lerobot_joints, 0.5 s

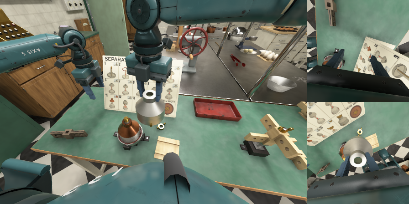R joints 122 4 -99 91 122 -85 98, 368 63 1135, 0 -1 -100, -26 -97 1, 46. L joints 106 63 -99 100 -81 93 -49, 455 327 1056, 0 -2 -100, 100 6 0, 80. Torso joints 424. Base. Camera 111 13 1356, 71 11 -69, 15 -99 0
{"right_j1.pos": 122.2, "right_j2.pos": 3.8, "right_j3.pos": -98.5, "right_j4.pos": 90.7, "right_j5.pos": 122.3, "right_j6.pos": -85.1, "right_j7.pos": 97.9, "right_grip.pos": 42, "left_j1.pos": 106.3, "left_j2.pos": 62.5, "left_j3.pos": -99.2, "left_j4.pos": 100.0, "left_j5.pos": -80.9, "left_j6.pos": 93.4, "left_j7.pos": -49.2, "left_grip.pos": 72, "t1.pos": 423.7, "forward.pos": 0.0, "left.pos": 0.0, "turn_left.pos": 0.0}

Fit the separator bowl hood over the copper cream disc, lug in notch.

{"right_j1.pos": 123.2, "right_j2.pos": -10.7, "right_j3.pos": -98.0, "right_j4.pos": 78.0, "right_j5.pos": 125.0, "right_j6.pos": -84.3, "right_j7.pos": 109.5, "right_grip.pos": 33, "left_j1.pos": 105.9, "left_j2.pos": 60.9, "left_j3.pos": -99.2, "left_j4.pos": 94.7, "left_j5.pos": -81.5, "left_j6.pos": 93.2, "left_j7.pos": -53.0, "left_grip.pos": 72, "t1.pos": 424.1, "forward.pos": 0.0, "left.pos": -0.1, "turn_left.pos": 0.0}
